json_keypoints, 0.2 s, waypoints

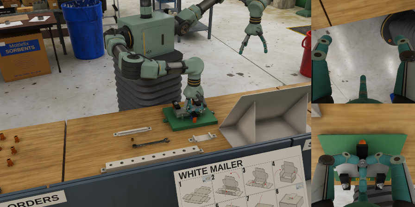R 485 -41 65, 0 0 -100, -76 -65 0, 18, tips 0 -18 132, 14 7 132, -14 8 132. L 375 477 234, 0 0 -100, 0 -100 0, 142, tips 0 82 147, 71 -41 147, -71 -41 147. Base. Camera 1321 -791 788, -72 46 -52, 56 83 -3
{"right": {"points": [484.9, -40.7, 184.9, 499.0, -28.8, 64.8, 470.1, -53.3, 65.0], "thumb": [0.0, -18.5, 132.1], "index": [14.0, 7.5, 132.2], "middle": [-14.4, 7.8, 131.7]}, "left": {"points": [375.5, 476.9, 354.3, 375.4, 395.7, 234.4, 375.3, 557.8, 234.2], "thumb": [0.0, 82.0, 146.6], "index": [71.1, -41.0, 146.5], "middle": [-71.1, -41.0, 146.5]}, "base": [0.0, 0.0, 0.000]}

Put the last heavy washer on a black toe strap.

{"right": {"points": [485.1, -40.7, 185.0, 498.7, -29.2, 64.9, 470.7, -53.0, 65.0], "thumb": [0.0, -19.0, 132.1], "index": [14.1, 8.0, 132.2], "middle": [-14.4, 8.2, 131.7]}, "left": {"points": [375.6, 476.8, 354.2, 375.5, 395.7, 234.2, 375.5, 557.8, 234.2]}, "base": [0.0, -0.1, 0.000]}
